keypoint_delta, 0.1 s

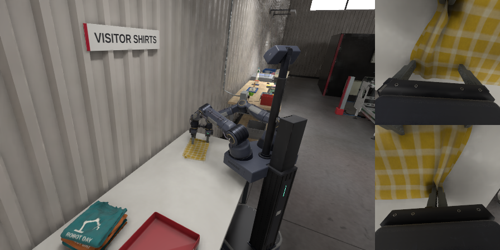R 223 869 1683, 0 100 -1, 18 1 98, 3. L 94 875 1711, 0 100 1, -18 0 -98, 110. Base. Camera 889, 2 39 92, 100 -4 0

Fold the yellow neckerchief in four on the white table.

R500500500499500495501500504 L500501500501499501500499501 B500500500
